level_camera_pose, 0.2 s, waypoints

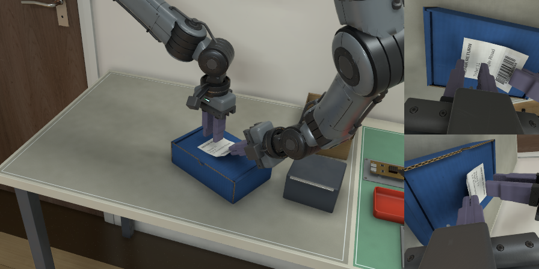R 104 645 884, -56 57 60, -41 -82 39, 0. L 48 640 938, 1 100 1, 70 0 -71, 24. Base. Camera 1540, 2 57 82, 100 -3 0
R526661471444557560459418539000 L512660485501600501570500429024 B500500500

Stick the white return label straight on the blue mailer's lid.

R526663471444557560458418539000 L514663483501600501570499428024
